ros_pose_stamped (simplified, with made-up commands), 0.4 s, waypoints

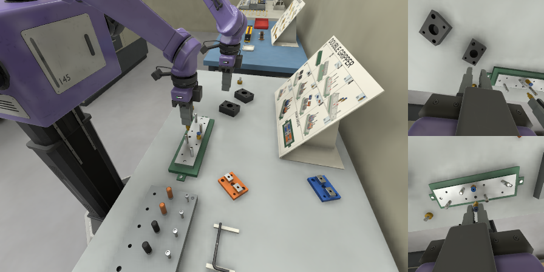R 428 32 105, -1 -1 -100, 4 -100 1, 12. L 511 246 122, 0 0 -100, 0 -100 0, 19. Base. Camera 606 -409 471, -20 71 -68, 96 27 0
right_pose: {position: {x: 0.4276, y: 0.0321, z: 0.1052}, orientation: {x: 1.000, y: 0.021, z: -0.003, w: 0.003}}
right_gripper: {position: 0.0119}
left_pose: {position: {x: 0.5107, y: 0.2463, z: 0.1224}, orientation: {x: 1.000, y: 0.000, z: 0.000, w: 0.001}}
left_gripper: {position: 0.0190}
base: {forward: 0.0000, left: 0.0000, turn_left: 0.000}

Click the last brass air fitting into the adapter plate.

right_pose: {position: {x: 0.4288, y: 0.0326, z: 0.0745}, orientation: {x: 1.000, y: 0.021, z: 0.000, w: 0.001}}
right_gripper: {position: 0.0005}
left_pose: {position: {x: 0.5107, y: 0.2460, z: 0.1225}, orientation: {x: 1.000, y: 0.000, z: 0.000, w: 0.002}}
